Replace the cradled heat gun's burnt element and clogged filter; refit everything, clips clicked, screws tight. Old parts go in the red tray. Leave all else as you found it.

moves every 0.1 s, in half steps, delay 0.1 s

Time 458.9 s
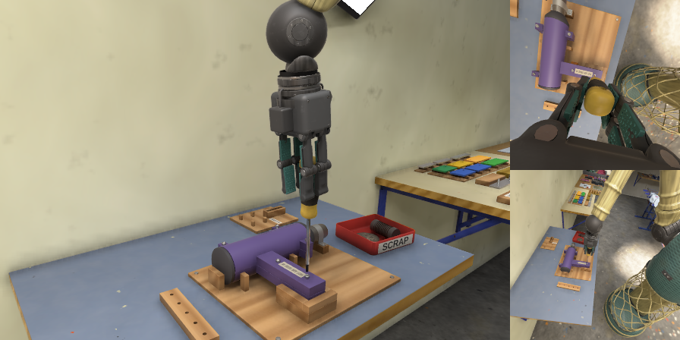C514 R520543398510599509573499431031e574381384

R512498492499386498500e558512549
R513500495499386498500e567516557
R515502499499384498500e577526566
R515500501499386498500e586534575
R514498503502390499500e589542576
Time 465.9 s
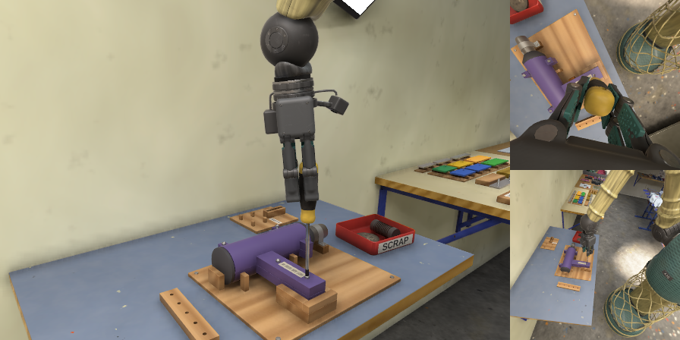C514 R519545401513599498489500401031e555380367

R499496498e499498490
R501488497501498502500e498494477
R500486494502468499500e502492476
R500492489502430499500e512492492
R502498489501406497500e522494507
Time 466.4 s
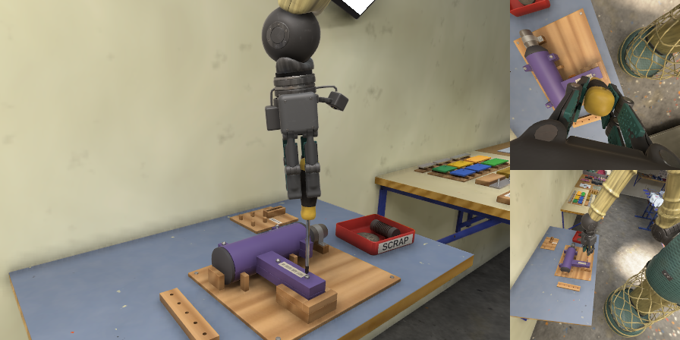C514 R519543400512599502514501401031e556379364

R506498487499394498500e532492518
R507498489499386498500e540492524
R510498488499386498500e545494531
R511500490501386497500e551496537
R513498495501386497500e557496546
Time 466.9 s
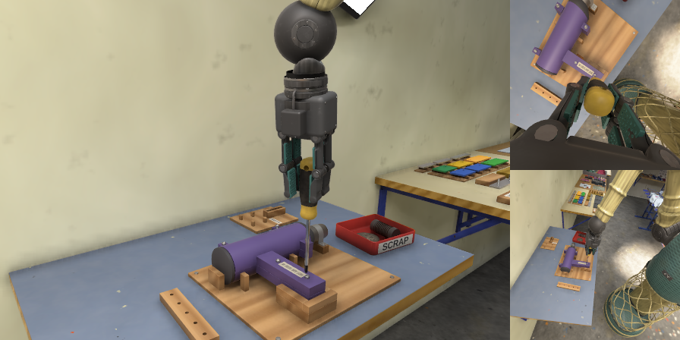C514 R521543397506599512592499462031e566377371

R515498499499384498500e565502555
R515498501499384498500e578508570
R514500503499386498500e590520585
R513500506502390499500e603532599
R512500509502394499500
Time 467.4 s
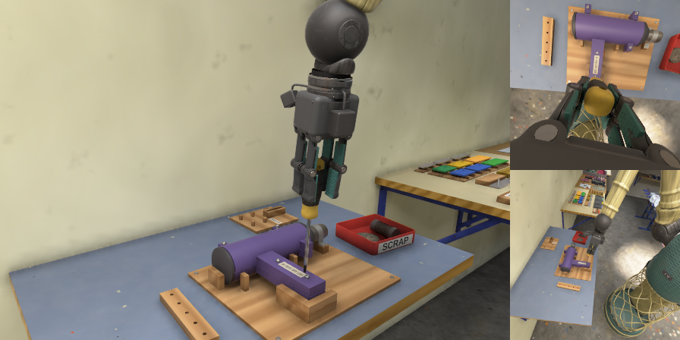C514 R525543398493599511578499562031e589381391

R508500510501398497500
R505498509501402497500e607570602
R501498508501410497500e597574593
R501500510500420500500e581572577
R501500510500424500500e556556554
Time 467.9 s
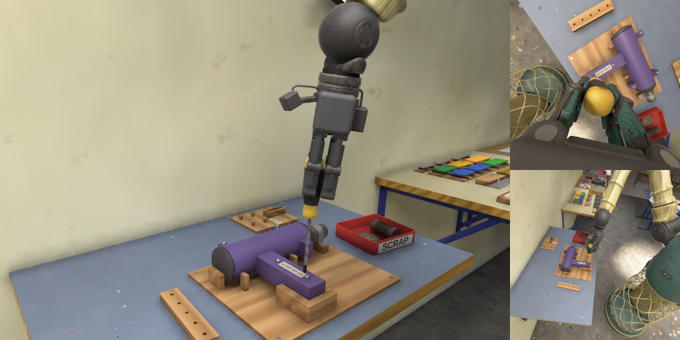C514 R526543401488599502502498600031e615399417

R499498509502422499500e528530526
R496498506501420497500e512520517
R494498506501418497500e513530525
R493500509502412499500
R493500509500404500500
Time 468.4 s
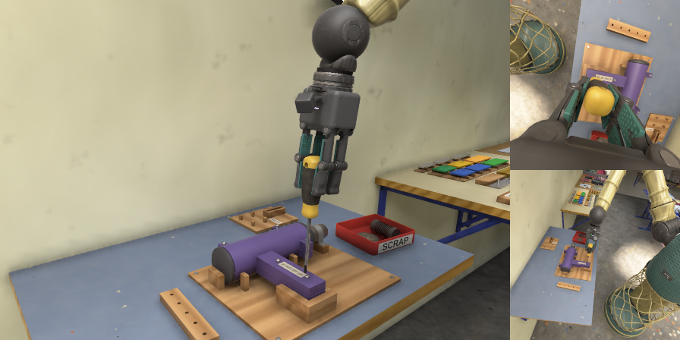C514 R525543403491599494433499574031e622409426

R490500508499398498500e524584560
R486500503501396497500e511578555
R485500501502394499500e497564544
R487498498500392500500e484550533
R486498497499390498500e476540528
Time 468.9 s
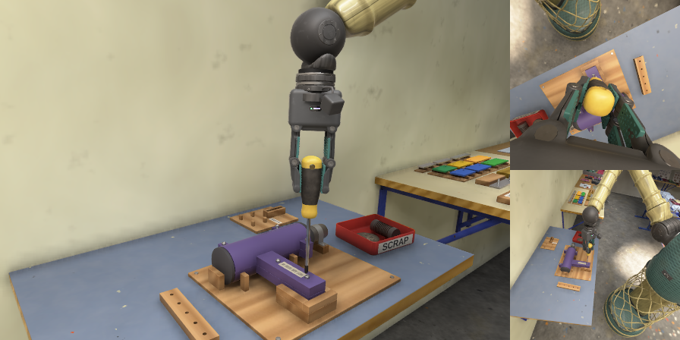C514 R522542405501599489401500486031e623427439

R487500492499386498500e468532522
R488500490502384499500e467522516
R489498487500384500500e465514510
R493498486499394498500e473524514
R496498489499414498500e482528515
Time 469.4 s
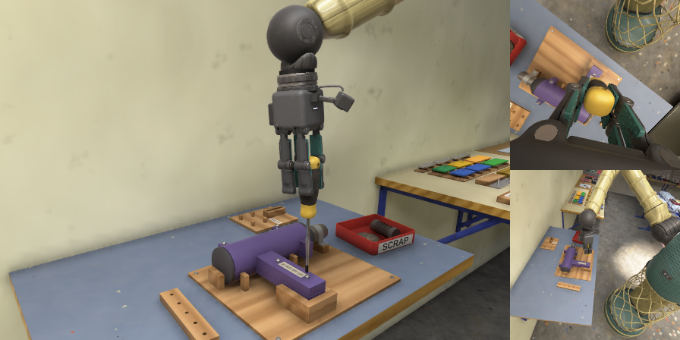C514 R519542402511599496462500407031e615434443

R498502494500442500500e491518510
R501504497500472500500
R501508497
R499510498
R499510498
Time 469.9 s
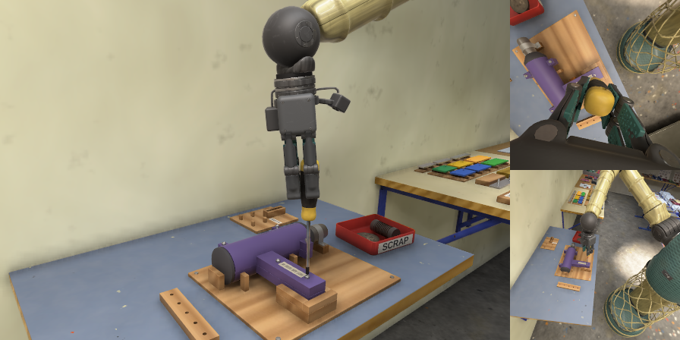C514 R519544401512599499488500401031e613436444

R500506500500500500500
hold
hold
R502504506501550502500
R505506509501600502500e527502499
R510506509501618502500e535504498
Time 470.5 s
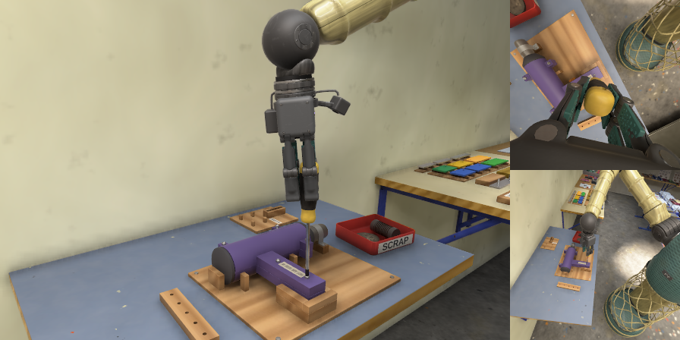C514 R519545402511599496465500406031e615436444

R512506509499618503500e538502495
R513506506499616503500e540494492
R511506502498612501500e535490490
R512508498498610501500e531482487
R511508496497608503500e529476481
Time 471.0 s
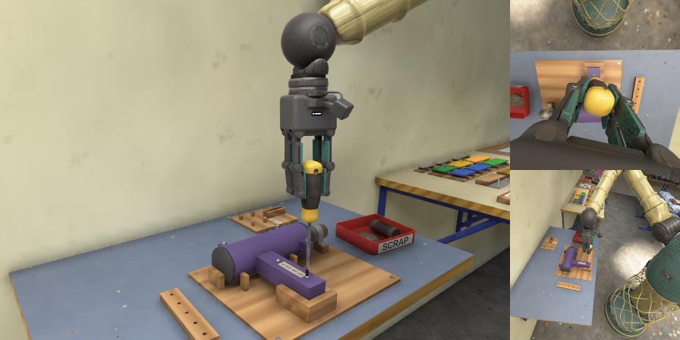C514 R522545404502599490401500484031e625433441

R511508494497606503500e521464475
R508508493497602503500e509456471
R507508491497600503500e497448467
R505506490497596503500e487440464
R502506489497594503500e472436459
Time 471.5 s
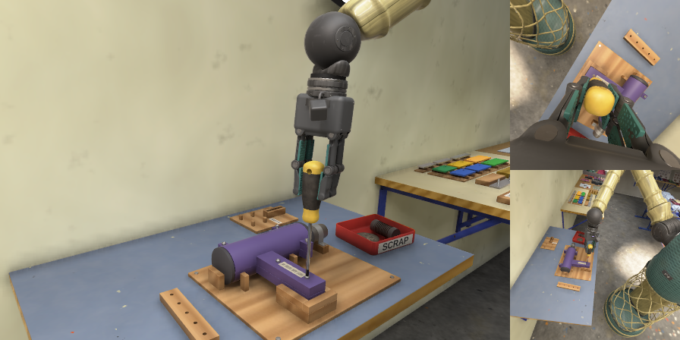C514 R525545403492599494429498570031e626418432

R500506489497594503500e460432453
R500506489499594503500e449428446
R500506487499592503500e437428442
R498506488499590503500e426428435
R496506489498590501500e418432432
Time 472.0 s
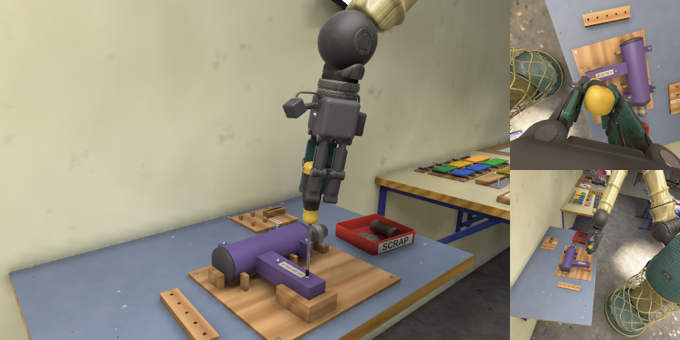C514 R526545400487599503506497600032e611398417

R494506489496592501500e412440427
R493506487496596501500e404444422
R492506488496600501500e401450419
R490506489496606501500e401462419
R486506490496614501500e407472423
